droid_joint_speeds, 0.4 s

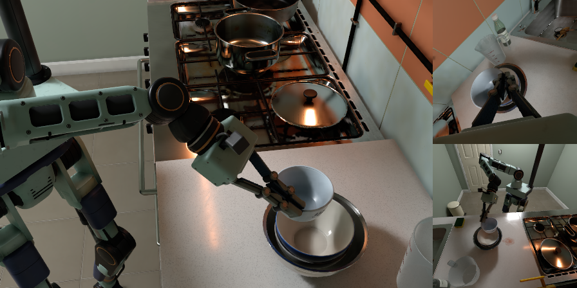R joints 50 70 88 115 60 -49 81, 671 131 1100, 75 26 -61, 17 -96 -20, 4. Torso joints 421. Camera 868 -337 1705, -44 58 -68, 79 61 0

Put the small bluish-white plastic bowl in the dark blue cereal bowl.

[-0.23, 0.11, -0.13, -0.20, -0.17, -0.09, 0.15, 1.00, -0.001]
